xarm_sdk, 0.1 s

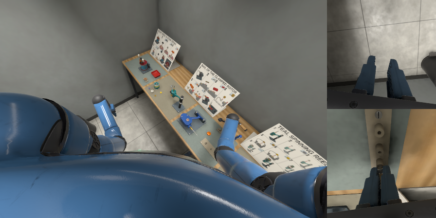R 444 -455 40, -20 -31 -93, 84 -54 0, 7. L 381 496 132, 0 0 -100, -50 86 0, 23. Base. Camera 94 14 936, 47 10 -88, 21 -98 0
right.set_servo_cartesian([443.7, -455.1, 40.1, -179.9, 21.8, 57.1])
right.set_gripper_position(68)
left.set_servo_cartesian([381.4, 496.1, 132.1, -180.0, 0.2, -149.8])
left.set_gripper_position(209)
base.move(0.0, 0.0, 0.0)

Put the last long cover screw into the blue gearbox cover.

right.set_servo_cartesian([443.8, -455.0, 40.8, -179.9, 21.8, 57.6])
right.set_gripper_position(44)
left.set_servo_cartesian([381.3, 496.3, 132.0, -180.0, 0.2, -149.8])
base.move(0.1, 0.2, 0.0)
